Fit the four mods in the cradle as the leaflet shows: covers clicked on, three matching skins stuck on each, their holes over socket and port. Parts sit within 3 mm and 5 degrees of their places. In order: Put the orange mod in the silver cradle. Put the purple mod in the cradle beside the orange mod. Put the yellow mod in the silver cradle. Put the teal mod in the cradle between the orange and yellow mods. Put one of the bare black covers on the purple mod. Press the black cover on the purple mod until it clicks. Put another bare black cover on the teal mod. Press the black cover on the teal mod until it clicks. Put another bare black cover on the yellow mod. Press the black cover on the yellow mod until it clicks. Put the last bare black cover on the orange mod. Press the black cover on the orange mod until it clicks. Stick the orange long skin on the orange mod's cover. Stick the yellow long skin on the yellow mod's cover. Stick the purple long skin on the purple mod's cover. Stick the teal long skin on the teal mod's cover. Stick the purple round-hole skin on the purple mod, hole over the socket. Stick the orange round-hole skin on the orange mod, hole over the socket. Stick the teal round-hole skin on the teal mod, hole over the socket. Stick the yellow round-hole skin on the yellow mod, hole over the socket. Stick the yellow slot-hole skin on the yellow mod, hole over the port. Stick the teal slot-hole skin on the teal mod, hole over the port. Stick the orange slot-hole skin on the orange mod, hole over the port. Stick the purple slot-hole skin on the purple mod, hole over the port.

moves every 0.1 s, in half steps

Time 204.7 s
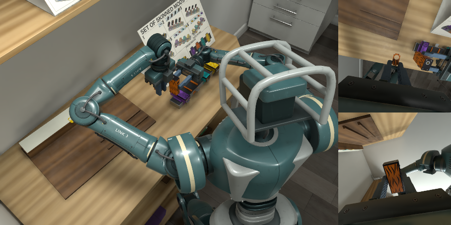C553 R495722452438500421579500438037e595710462 L485707433498600501563501578017e431673387

R500500500 L588484535500498498500e555464566
L573498552
L555508553
L538510545
L518506525
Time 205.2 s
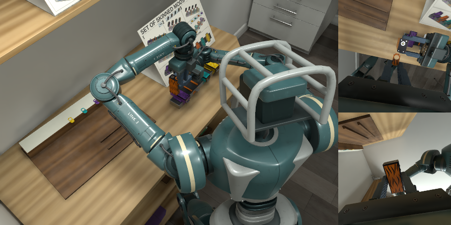C553 R495722452438500421579500438037e595710462 L503706444498600500562501578017e444668402

hold
hold
L500500500
hold
hold
hold
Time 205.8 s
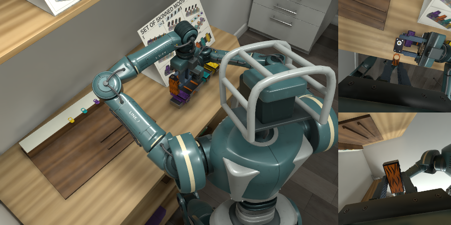C553 R495722452438500421579500438037e595710462 L504707446499600501562500578017e445668403

L487504511
L474508522499500498500
L468512527
L474514522500498498500
L484516513
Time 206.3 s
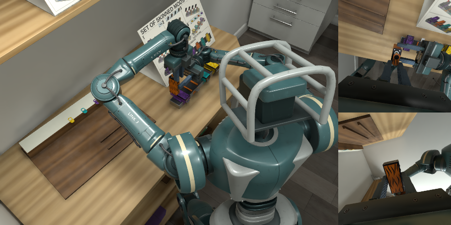C553 R495722452438500421579500438037e595710462 L498709450500600500562500579017e443671402

L495514503
L500508500
hold
hold
L500500500500500500507
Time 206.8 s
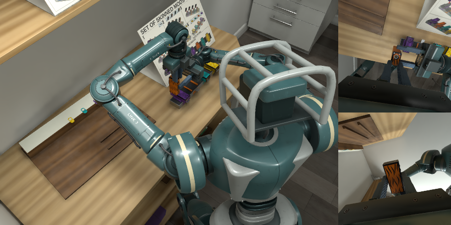C553 R495722452438500421579500438037e595710462 L497711451500600501561500579017e442672402

hold
hold
hold
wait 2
L495494503
L490490508500500500497
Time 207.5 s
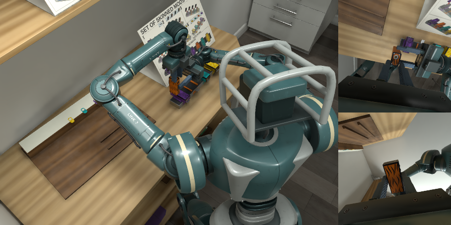C553 R495722452438500421579500438037e595710462 L496710451500600501562500579023e442672402

L490490506
L496496501500500500497
hold
L500500500500500500497
hold
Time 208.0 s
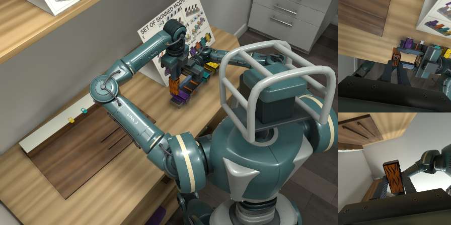C553 R495722452438500421579500438037e595710462 L495709452500600500561500579015e442671402

L500500500500500500497
hold
L502500500500500500497
hold
L500500500500500500497
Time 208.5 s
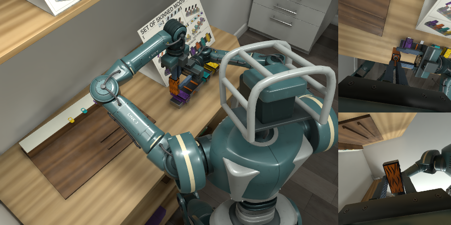C553 R495722452438500421579500438037e595710462 L496709452500600500561500579004e442671402

hold
L500502500
L500508500
L500514500
L500516500
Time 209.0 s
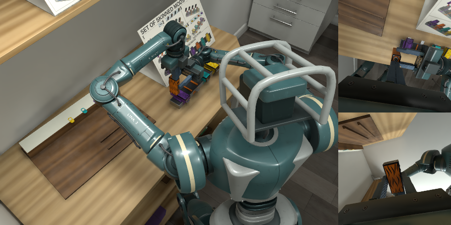C553 R495722452438500421579500438037e595710462 L496711452500600501561500579000e442672402

L500514500
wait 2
L500508500
hold
L500506500
L500492500
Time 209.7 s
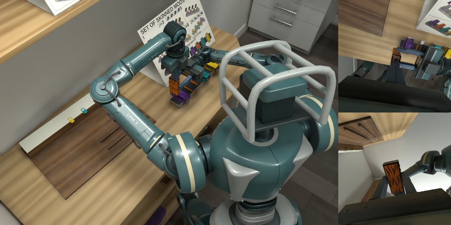C553 R495723452438501421579500438037e595710462 L496711452500600500561499579000e442672402

L497478497
L479480484
L456490472500500500524
L429500463
R500502500502500500500 L413508461500502500500
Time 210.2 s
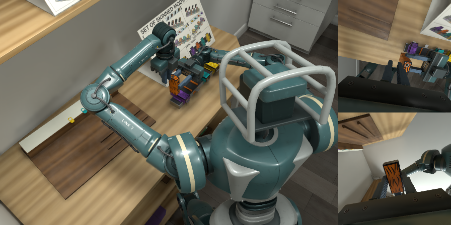C553 R495722452438500421579500438037e595710462 L484708446500600500562500579018e436673395

R503506503508496502500 L406522474
R506508508516490502500 L404534490500502500500
R510514511522484502500 L405540500498504500500e469526451
R513516514528480503500 L404540504
R513516514530478504500 L402540504502502500500
